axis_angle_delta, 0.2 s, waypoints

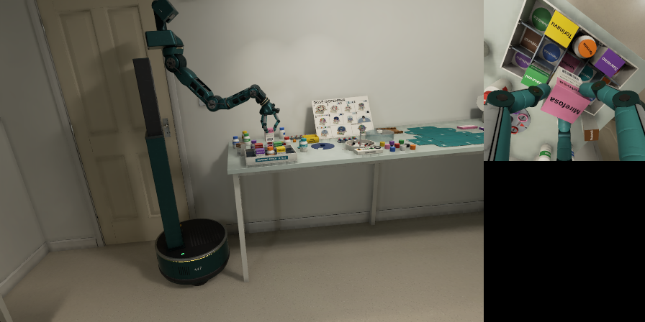R 544 -303 1032, 0 0 -100, -97 22 0, 46, tips 0 -30 152, 27 16 152, -28 16 152. Base. Camera -52 -1853 1396, 24 92 -31, 96 -28 -9

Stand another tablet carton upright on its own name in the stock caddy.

position: -0.2 -0.2 -0.4; gripper: 3.1; thumb: 0.0 0.7 -0.3; index: -1.6 -0.4 -0.5; middle: 1.6 -0.3 -0.5
base: 0.0 0.0 0.0
